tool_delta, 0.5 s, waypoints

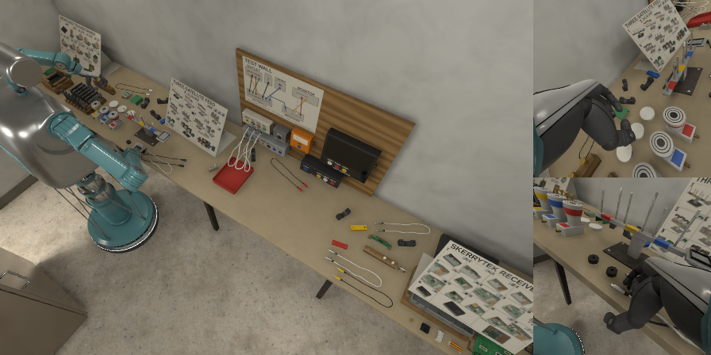R -741 1407 1050, -40 90 15, 34 -1 94, 44, tips 15 6 120, 13 87 120, 6 44 75. L -958 1220 1380, 12 97 -23, -88 -1 -47, 10, tips 18 -29 106, 17 -66 108, 7 -43 74. Base. Camera 1418, 0 84 54, 100 -1 0

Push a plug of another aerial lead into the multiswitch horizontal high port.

R503502500498489503479t501518498i503482498m500500497 L500499500500500500501t500500500i500500500m500500500 B500500500
